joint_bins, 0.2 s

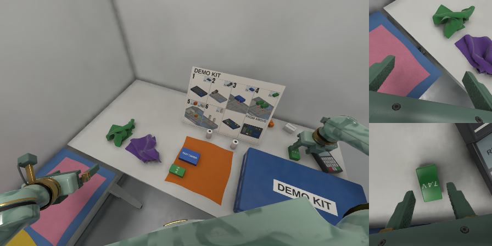R joints -17 66 4 86 84 -75 46, 316 -594 60, 12 -8 -99, -48 -88 1, 52. L joints -19 50 -8 144 36 -84 69, 353 298 178, 67 1 -74, -1 -100 -2, 110. Torso joints 418. Base. Head -12 52. Camera 115 -15 649, 61 -12 -78, -20 -98 0

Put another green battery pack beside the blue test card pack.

134 123 122 122 124 130 124 120 128 128 128 128 128 128 128 255 128 128 128 128 128 128
